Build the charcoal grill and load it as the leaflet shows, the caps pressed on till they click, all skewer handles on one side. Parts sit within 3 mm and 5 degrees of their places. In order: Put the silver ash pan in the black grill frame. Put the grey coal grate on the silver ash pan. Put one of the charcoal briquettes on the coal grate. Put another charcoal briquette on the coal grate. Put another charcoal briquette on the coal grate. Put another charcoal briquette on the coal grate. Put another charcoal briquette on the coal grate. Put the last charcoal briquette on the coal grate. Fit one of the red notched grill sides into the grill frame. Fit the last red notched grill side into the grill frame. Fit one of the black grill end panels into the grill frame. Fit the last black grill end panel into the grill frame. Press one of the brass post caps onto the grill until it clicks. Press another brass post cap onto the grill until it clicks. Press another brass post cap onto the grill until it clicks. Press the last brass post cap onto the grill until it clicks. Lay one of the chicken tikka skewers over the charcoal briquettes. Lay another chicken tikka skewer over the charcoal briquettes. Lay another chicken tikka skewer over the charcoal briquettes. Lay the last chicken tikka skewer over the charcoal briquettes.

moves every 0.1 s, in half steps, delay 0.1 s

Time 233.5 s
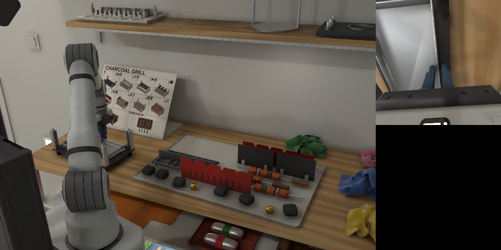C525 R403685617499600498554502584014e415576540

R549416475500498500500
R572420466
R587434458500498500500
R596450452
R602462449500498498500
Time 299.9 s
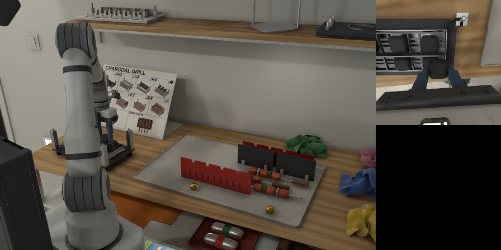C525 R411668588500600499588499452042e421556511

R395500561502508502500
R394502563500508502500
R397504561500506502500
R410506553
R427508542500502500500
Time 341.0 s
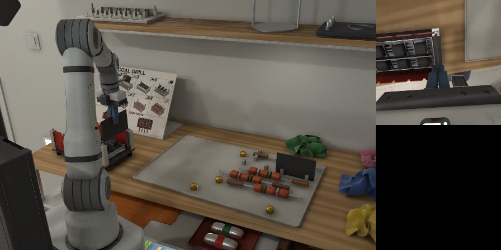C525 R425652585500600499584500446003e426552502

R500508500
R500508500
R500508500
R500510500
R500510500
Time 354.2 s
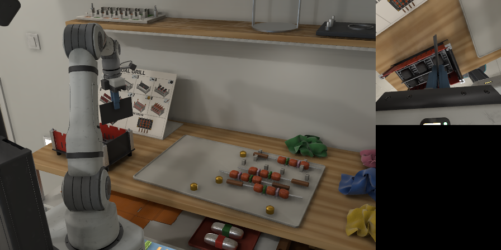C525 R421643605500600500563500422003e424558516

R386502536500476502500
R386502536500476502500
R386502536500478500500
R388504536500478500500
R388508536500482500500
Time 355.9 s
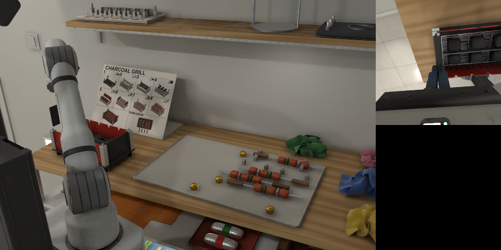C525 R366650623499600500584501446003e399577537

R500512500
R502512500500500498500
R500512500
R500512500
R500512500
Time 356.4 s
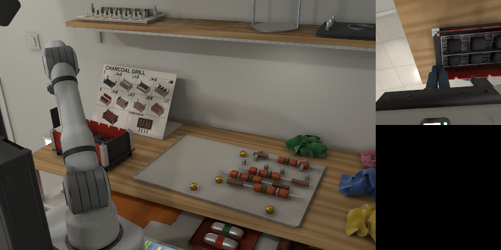C525 R366653623500600500584500446003e399578538

R502510500
R500506500
R500502500
hold
hold
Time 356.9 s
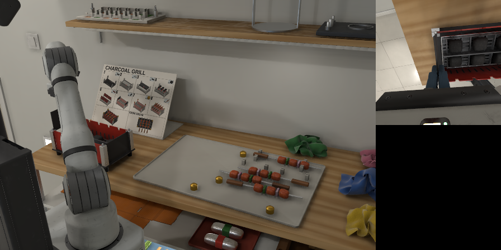C525 R366655623500600500584500446003e399578538

R500502500
R500516500
R500532500
R500544500
R500548498
R500550500
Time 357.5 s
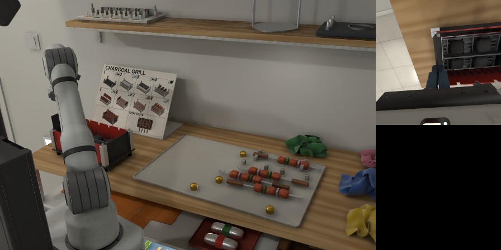C525 R366660623500600500584500446003e399580539

R500550500
R500544500
R500536498
R500526500
R500520500
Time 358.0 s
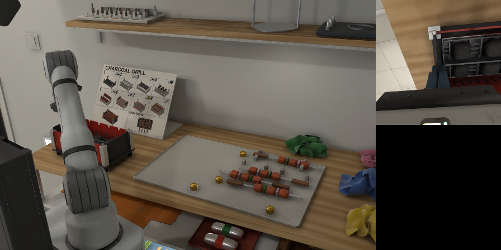C525 R366672623500600500584500446003e398582541

hold
hold
R500498500
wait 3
R500500500500500500514
R500500500500500500509
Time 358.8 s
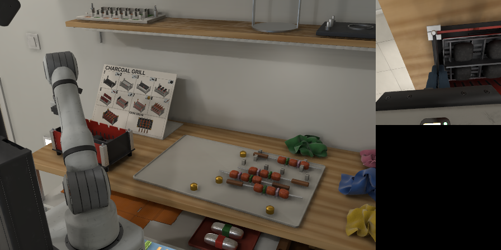C525 R366675623500600500584500446003e397583542

hold
hold
hold
hold
hold
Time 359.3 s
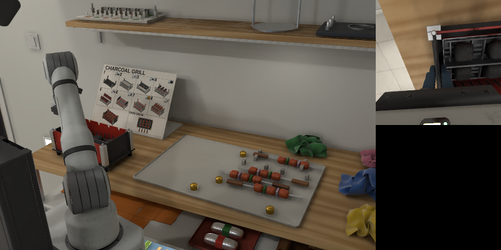C525 R366675623500600500584500446012e397583542

hold
R500476500
R502450498
R509416493
R522402485500500500532
R546408469
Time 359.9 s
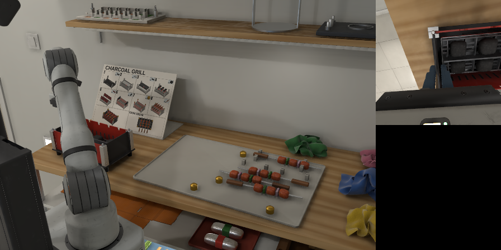C525 R367663622500600500584500446012e398580540

R570430454498502500500
R589458441
R596480436500502500500
R600500434
R600508434500502500500
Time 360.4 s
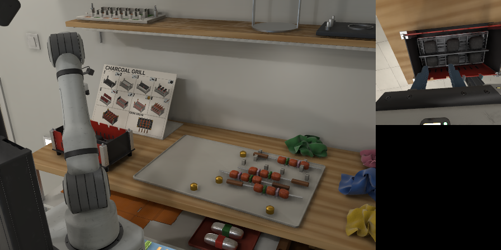C525 R386651609500600500584500445044e409566526

R600512436
R598514436498502498500
R598514434
R598514434
R600514434500502500500
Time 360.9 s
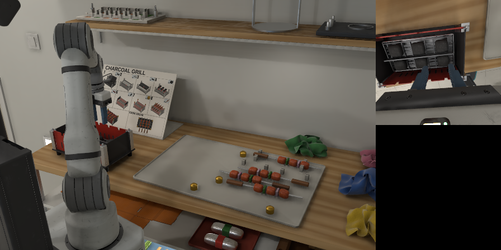C525 R411654593500600500583500444044e420556511

R600514434
R598516434
R598516434500502498500
R598516434
R600518434
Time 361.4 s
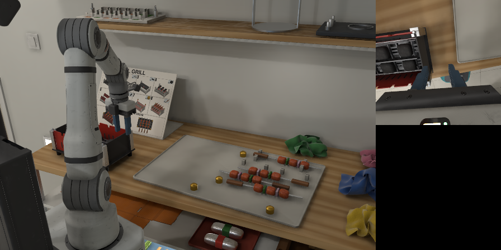C525 R436658576499600500582501443044e428551498

R600520434498502498500
R600522436
R598522436
R598524436500502500500
R598526436
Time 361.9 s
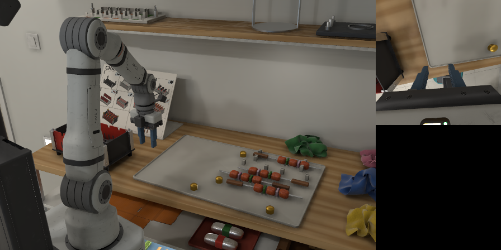C525 R460664559499600500581501442044e433550491

R600528436500502498500
R600528436
R598530436
R596534438500502498500
R593538441
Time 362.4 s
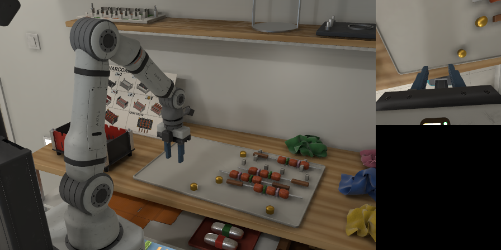C525 R484671543499600501581501441044e440550489

R574538453
R552538467
R528538484498500498500
R512538496
R502526502
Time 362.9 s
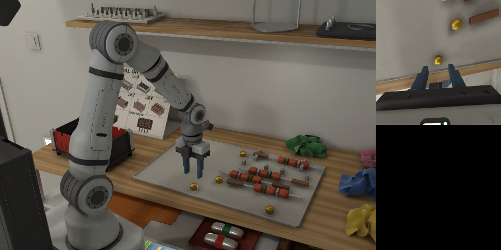C525 R498681534499600500580501440044e451553493

hold
hold
hold
R500500500
hold
hold
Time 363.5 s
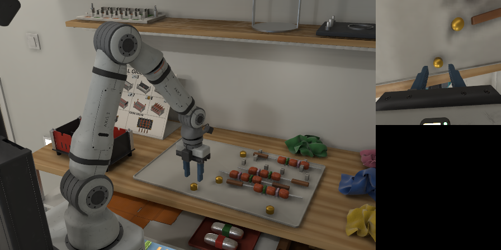C525 R498683534500600500580500440044e453554495

R500512500
R498524500
R498536500
R500540500
R500538500
R500528500
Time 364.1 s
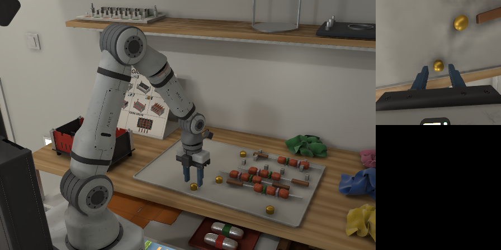C525 R498689534500600500580500440044e457556498

R500514500
hold
R500500500
R500500500500500500469
hold
hold
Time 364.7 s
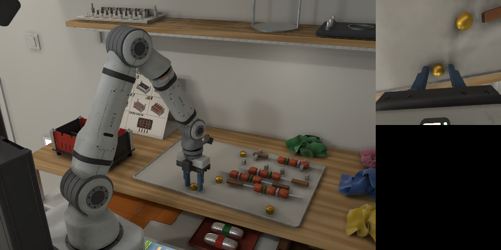C525 R498693535500600500580500440044e459558500

hold
hold
hold
hold
hold
R481488507
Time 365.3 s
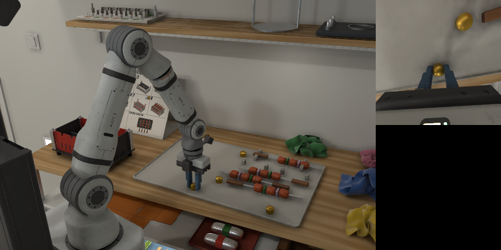C525 R498693535500600500580500440025e459558500

R460476516
R435460527500498500500
R420450533
R408446537
R405446540500498500500
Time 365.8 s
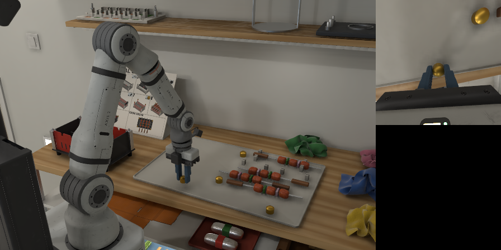C525 R487686539500600500581500441025e449554497

R403448540500496502500
R401450540500496502500
R399454540
R397456541502498502500
R397460541500496502500
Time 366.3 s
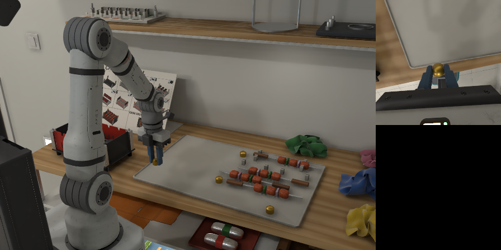C525 R463674549501600499582499443025e435550490

R397462541500496502500
R397466545
R395468545500498502500
R395470545500496502500
R397474545
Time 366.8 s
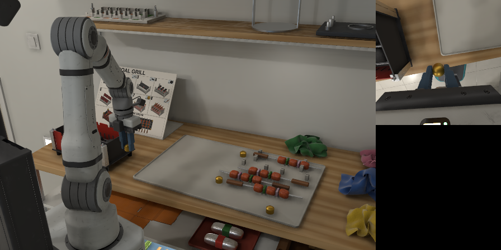C525 R437665559501600500583499444025e428549487

R413482540500498502500
R428490532
R449502523
R464510515
R481510509
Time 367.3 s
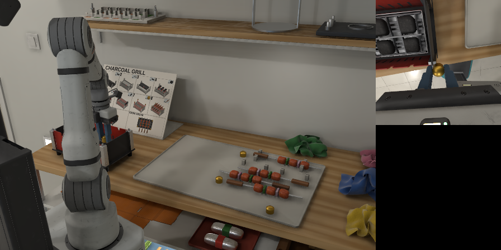C525 R417661568500600499584499446025e424550492

R493504505
hold
R500500500
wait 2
R500500500
R500504500
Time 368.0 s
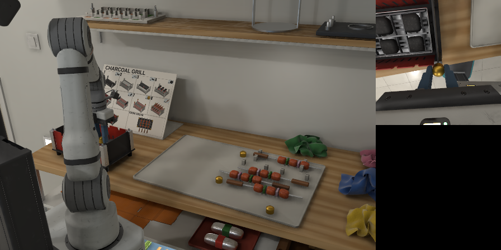C525 R415662569500600500584500446025e423550494

R500510500
R500512500
R500512500
R500510500
R500512500
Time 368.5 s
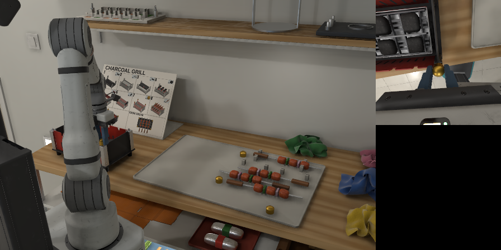C525 R415665569500600499584500446025e423551495

R500512500
R500510500
R500512500
R500514500
R500516500
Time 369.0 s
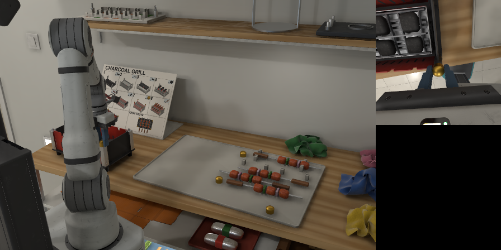C525 R415666569500600500584500446025e423551497

hold
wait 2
R500506500
R500500500
R500498500
R500496500
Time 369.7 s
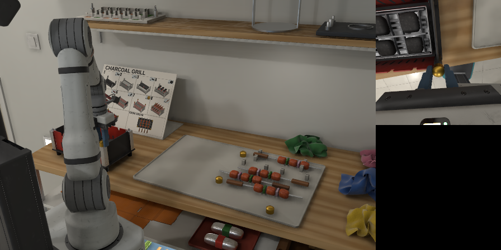C525 R415666569500600500584500446025e423551496

hold
hold
R500500500
hold
hold
hold
R500500500500500500515
R500500500500500500513
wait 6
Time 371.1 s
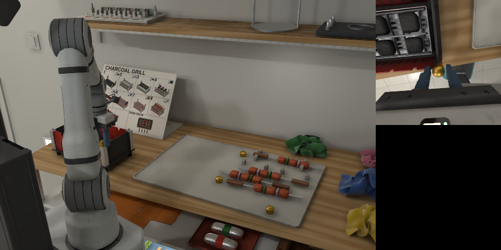C525 R415666569500600500584500446034e423551497

hold
hold
R500476500
R504454497500500500506
R520436495500504500500
R541440490500510500500
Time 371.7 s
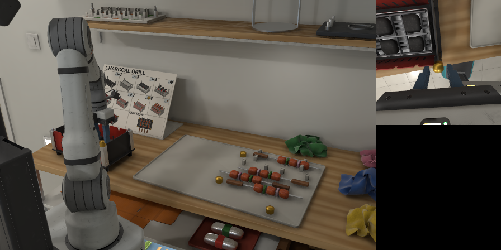C525 R415661569500600500584500446038e423550494

R571460486500516500500
R594486479500522500500
R608508475500524500500
R610518477500526500500
R608524475500526498500
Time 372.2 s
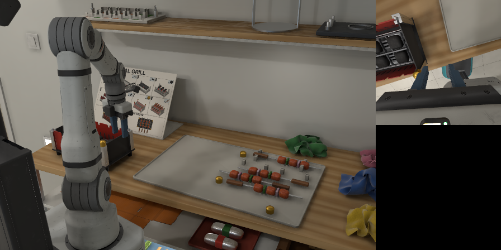C525 R435655565499600500574501433044e427549486

R608526475500526498500
R608528475500524498500
R610528475500526498500
R610528475500526498500
R608528475500526498500
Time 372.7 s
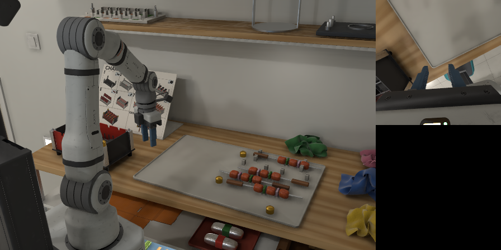C525 R462661558499600500557501418044e432549488

R608528475500524498500
R607530473500524498500
R610530475500526498500
R610528475500526498500
R608528475498526498500
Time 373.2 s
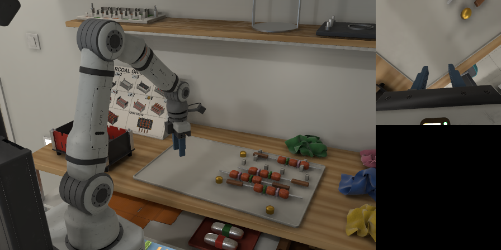C525 R489668552499600501538501407044e443552494

R608530475500526498500
R606532475500524498500
R600534476500522500500
R582534480500516500500
R563536487500510498500
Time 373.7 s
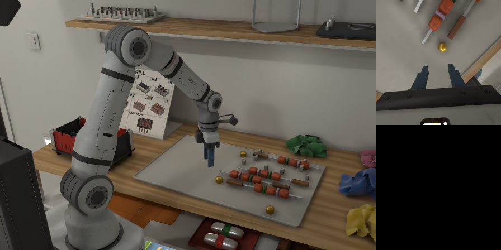C525 R514675546499600500518501402044e458557499

R537534493
R518532496500502498500
R504522497
hold
hold
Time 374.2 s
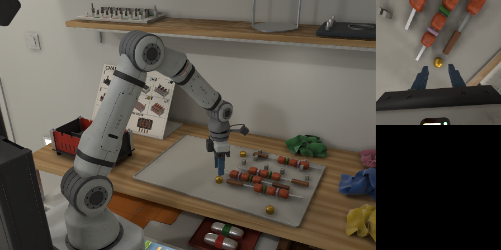C525 R521682545499600500515501401044e467562502

hold
hold
R500510500
R500522500
R500536500
R500542500
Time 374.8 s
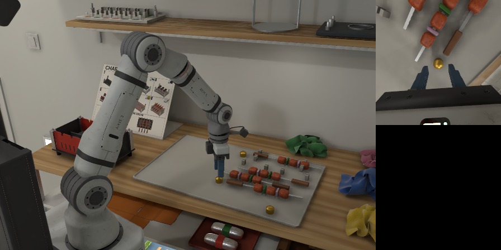C525 R521685545500600500515500401044e468562503

R500538500
R500528500
R500514500
R500506500
hold
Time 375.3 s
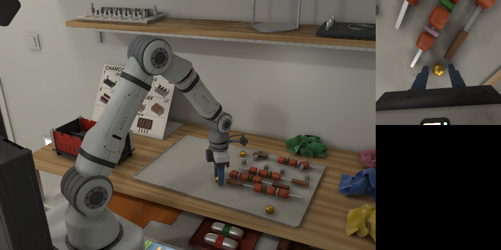C525 R521693545500600500515500401044e471566506

R500500500500500500469
hold
hold
hold
hold
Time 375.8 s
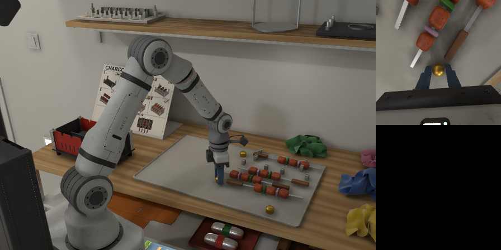C525 R521693545500600500515500401027e471566506

hold
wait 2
R483488510
R465474523500498500500
R441458539500496500500
R426450549500492500500
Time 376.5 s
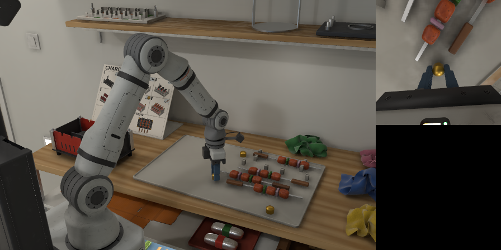C525 R517690548500600500515500401025e469564506

R417444556500490500500
R413444559500488502500
R411448559500488502500
R411454559500488502500
R409458559500488500500
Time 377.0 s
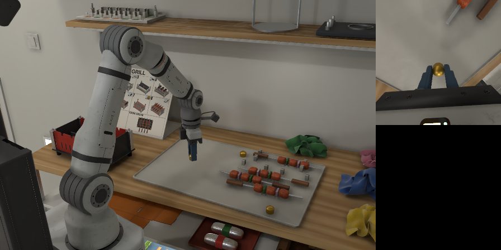C525 R496676562500600500524500403025e454558506

R407462559500488502500
R405468560500488502500
R404472562500488502500
R404474562500488500500
R404474562500488500500
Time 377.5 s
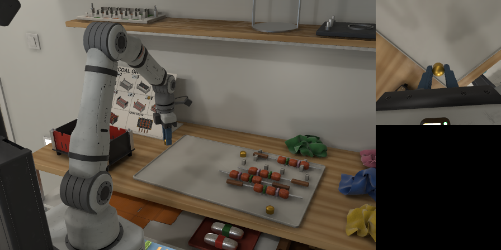C525 R472668577500600500534500406025e443556507

R404474562500488502500
R404474562500488502500
R406476562500488502500
R407476559502490502500
R420482552502492502500
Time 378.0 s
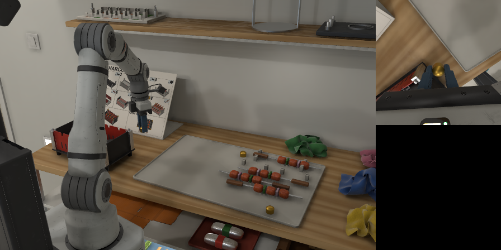C525 R448662592500600499544499410025e434557513

R433490542
R452504531500498500500
R467512523
R483512510
hold
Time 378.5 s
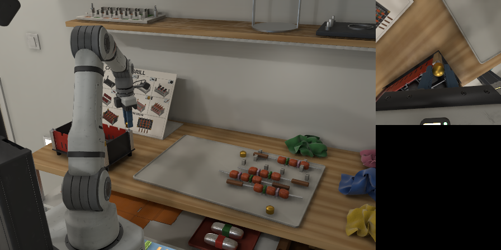C525 R435661601500600500546500411025e429560519

hold
hold
hold
R500502500
R500506500
R500510500
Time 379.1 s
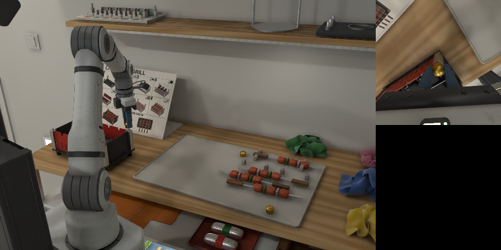C525 R434662601500600500546500411025e429560519

R500512500
R500512498
R500512498
R500510500
R500510500
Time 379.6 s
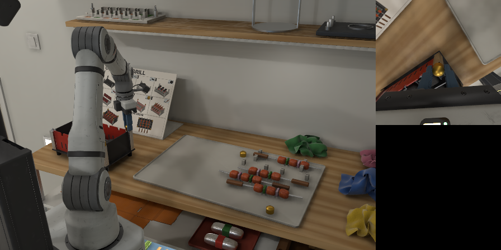C525 R435665601500600500547500411025e429560520

R500510500
R500512500
R500514500
hold
hold
R500504500
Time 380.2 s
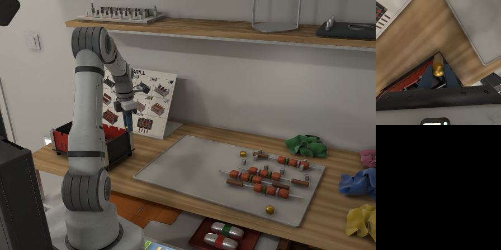C525 R435666601500600500546500411025e429561521

R500498500
R500496500
R500494500
hold
hold
R500500500
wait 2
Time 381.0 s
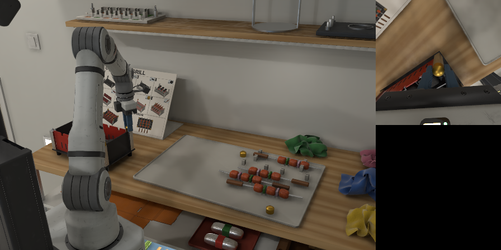C525 R435666601500600500546500411025e429561521

hold
R500500500500500500515
R500500500500500500513
hold
hold
